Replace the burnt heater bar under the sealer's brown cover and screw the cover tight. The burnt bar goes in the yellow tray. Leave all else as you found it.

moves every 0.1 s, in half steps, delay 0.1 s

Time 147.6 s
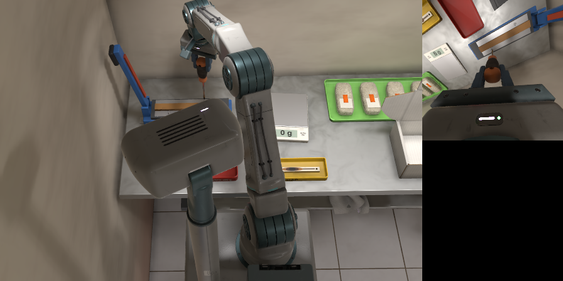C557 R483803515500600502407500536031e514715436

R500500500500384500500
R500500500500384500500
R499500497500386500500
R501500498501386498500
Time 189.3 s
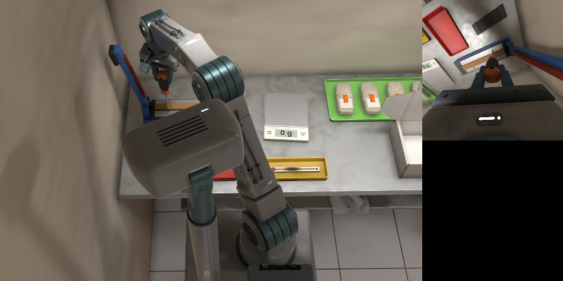C557 R454803503499600501402499519031e497715430

R500498500502378501500
R500498500501378498500
R500500500501376498500
R500502500503376499500
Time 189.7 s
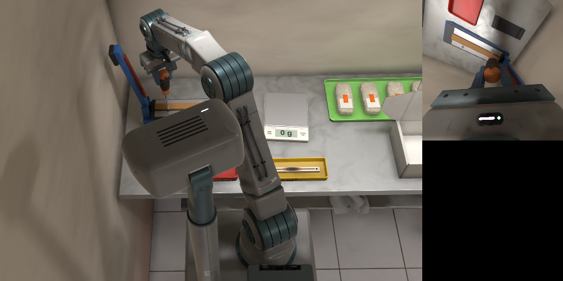C557 R453803503499600500422499437031e502716434

R501500498502376501500
R501500498502376501500
R500500500503376499500
R500500500503378499500
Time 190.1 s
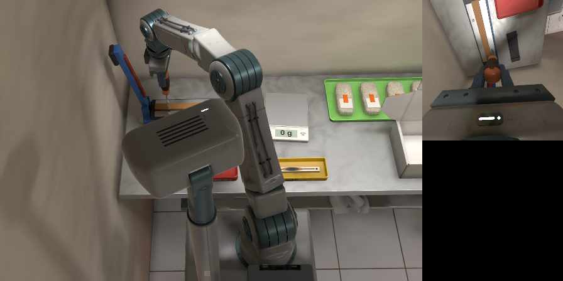C557 R453803502498600500489500401031e507716437

R501500498503378499500
R503500499503376499500
R503500499501384498500
R501500498500426500500
